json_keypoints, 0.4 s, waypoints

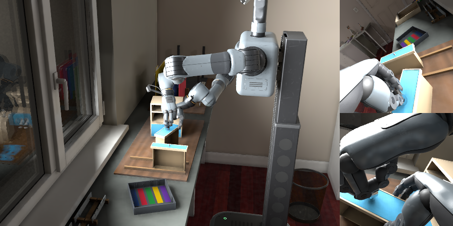R 434 17 129, 11 33 -94, 95 -30 0, 51, tips 16 11 123, 26 78 124, 6 78 124, -14 43 56. L 452 76 162, 0 0 -100, 42 -91 0, 1, tips 17 -38 123, 25 -59 124, 6 -53 124, -14 -43 56. Base. Camera 99 1905 967, 17 -91 -37, -98 -18 1
{"right": {"points": [421.4, -22.8, 241.6, 400.3, 27.8, 129.1, 468.0, 6.6, 129.3], "thumb": [16.1, 10.9, 123.4], "index": [26.4, 78.4, 124.4], "middle": [5.6, 78.2, 124.1], "ring": [-13.6, 43.1, 56.3]}, "left": {"points": [451.8, 75.6, 281.8, 456.1, 66.4, 161.8, 447.2, 85.7, 161.9], "thumb": [16.6, -38.3, 122.9], "index": [24.6, -58.9, 124.4], "middle": [5.6, -53.1, 123.8], "ring": [-13.6, -43.3, 56.1]}, "base": [0.0, 0.0, 0.000]}

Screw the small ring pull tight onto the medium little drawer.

{"right": {"points": [421.3, -23.4, 240.3, 406.8, 24.9, 127.9, 460.4, 8.2, 127.8], "thumb": [18.6, 47.1, 115.4], "index": [26.4, 62.7, 121.7], "middle": [4.6, 59.4, 118.3], "ring": [-13.4, 42.6, 56.7]}, "left": {"points": [451.6, 76.4, 283.6, 457.2, 64.6, 163.6, 446.5, 88.0, 163.5], "thumb": [16.5, -35.5, 123.3], "index": [24.7, -61.8, 124.6], "middle": [5.6, -56.0, 124.1], "ring": [-13.5, -43.4, 56.2]}}
